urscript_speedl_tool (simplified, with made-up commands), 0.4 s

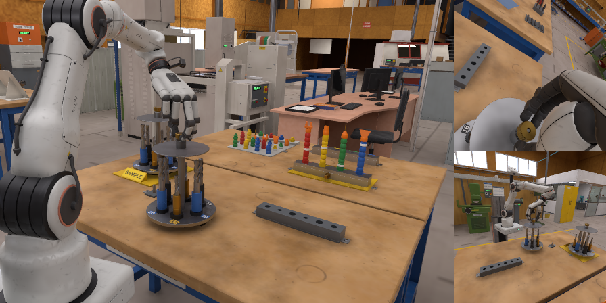R -134 258 1082, 0 100 -1, 68 -1 -74, 33, tips 22 38 176, 34 93 178, 9 93 179, -14 61 80, -31 59 72. Base. Camera 539, 1 28 96, 100 -3 0

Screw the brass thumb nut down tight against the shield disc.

speedl(in_tool([0.000, -0.001, 0.001, 0.00, 0.01, -1.81]), a=5)
rq_move(182)
set_thumb([-0.003, 0.004, 0.000])
set_index([0.000, 0.000, 0.000])
set_middle([0.000, -0.003, -0.003])
set_ring([0.000, -0.009, 0.019])
set_little([0.002, -0.006, 0.018])
set_base([0.000, 0.000, 0.000])
